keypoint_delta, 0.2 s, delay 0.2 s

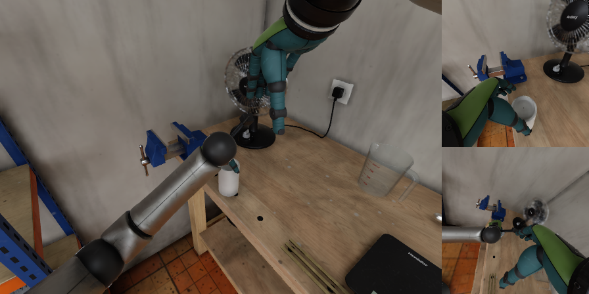R 68 158 319, 0 100 0, -17 0 98, 96, tips 15 -12 123, 21 106 124, 4 106 125, -13 107 122, -28 104 102. L 12 451 535, 37 87 32, 65 0 -76, 87, tips 15 4 125, 21 -98 126, 4 -99 125, -12 -99 122, -28 -101 104. Camera 1467, 0 59 80, 100 0 0

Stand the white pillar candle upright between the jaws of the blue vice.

R500500500 L515534512493500508508500492t500500500i500502500m500501500r500500500l500500499
